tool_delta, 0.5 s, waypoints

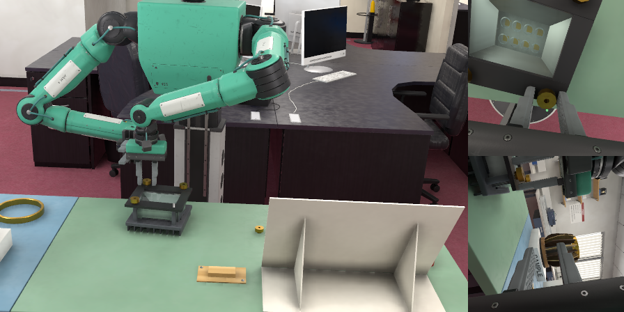R -322 680 1759, -13 0 -99, 0 -100 0, 30. L -227 704 1627, 0 100 1, -100 0 3, 31. Base. Camera 805, 1 35 93, 100 -4 0

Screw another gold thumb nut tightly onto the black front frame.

R500500500 L499500501499499363500 B500500500
